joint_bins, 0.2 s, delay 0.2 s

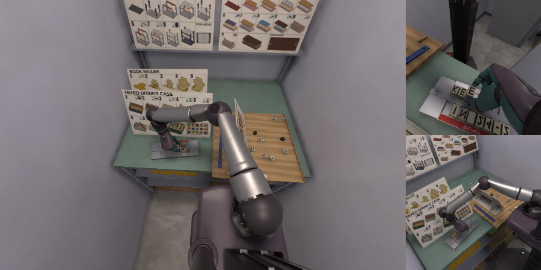R joints -19 87 63 59 -54 99 -106, 408 320 77, 18 -38 -91, -98 -13 -13, 9, tips 15 31 124, 15 64 125, 6 45 63, -10 42 56, -22 42 51. Torso joints 821. Base. Head 3 57. Camera 13 159 842, 54 2 -84, 5 -100 0

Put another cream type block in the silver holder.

126 132 125 126 127 126 125 0 128 128 128 128 128 128 128 128 128 128 128 128 128 128 128 128 128 128 128 128 128
